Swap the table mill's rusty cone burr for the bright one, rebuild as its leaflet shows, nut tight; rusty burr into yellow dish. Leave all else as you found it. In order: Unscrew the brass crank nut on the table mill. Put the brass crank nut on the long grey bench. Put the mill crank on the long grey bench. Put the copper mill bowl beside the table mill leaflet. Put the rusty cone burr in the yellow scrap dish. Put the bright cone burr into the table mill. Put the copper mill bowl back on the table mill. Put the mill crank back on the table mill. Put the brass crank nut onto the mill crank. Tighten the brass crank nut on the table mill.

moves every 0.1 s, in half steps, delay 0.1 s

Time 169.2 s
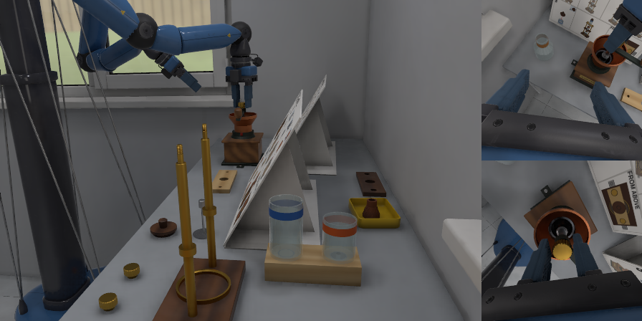C516 R502550589500600500594500467035e433488549 L463534611567571520521508402094e360509645

R499500498500384500500
R500500500500384500500
R500498500500382500500
R501498502500382500500
R500500500500384500500
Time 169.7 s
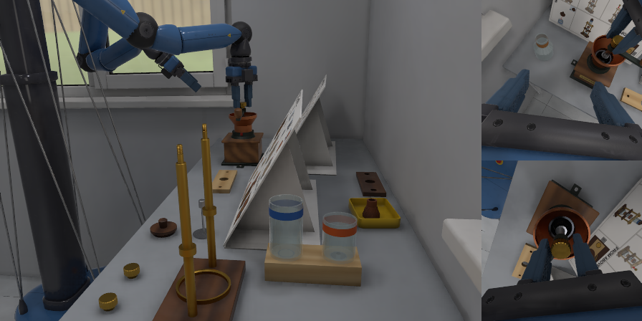C516 R502550589500600500570500571035e433488549 L462534611567571520521508402094e360509645

R498500501500384500500
R497500499500384500500
R500500500500384500500
R500500500500384500500
R500498500500382500500
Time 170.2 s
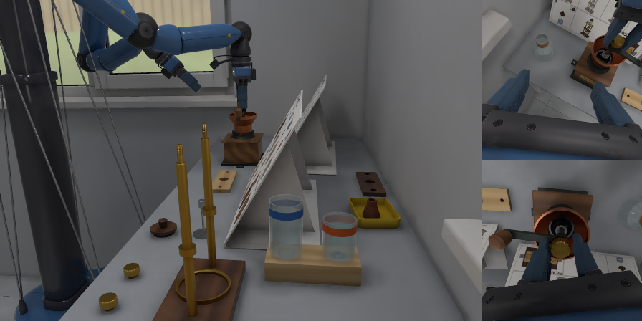C516 R502550589500600500467500594035e433488549 L462534611567571520521508402094e360509645

R500500500500384500500
R500500500500384500500
R500498500500384500500
R500498500500384500500
R499500498500382500500
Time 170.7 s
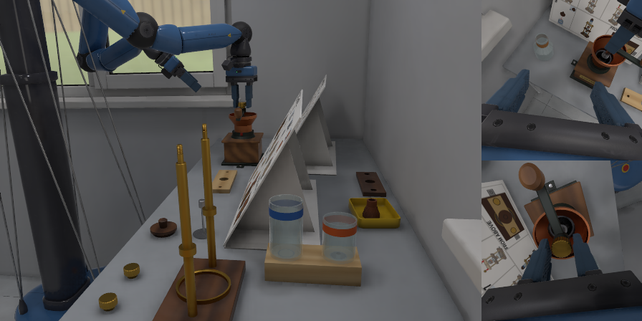C516 R502550589500600500401500512035e433488549 L462534611567571520521508402094e360509645

R499500498500382500500
R500500500500384500500
R500500500500384500500
R500500500500384500500
R500498500500384500465
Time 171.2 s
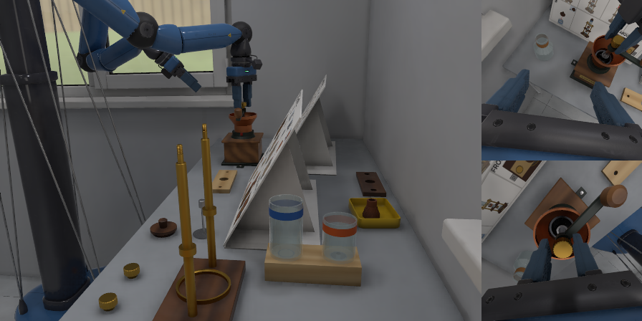C516 R502550589500600500446500416035e433488549 L462534611567571520521508402094e360509645

R500498500500384500500
R500500500502400499500
R498500501502482499500
R499500503500570500500
R499500503500610500500
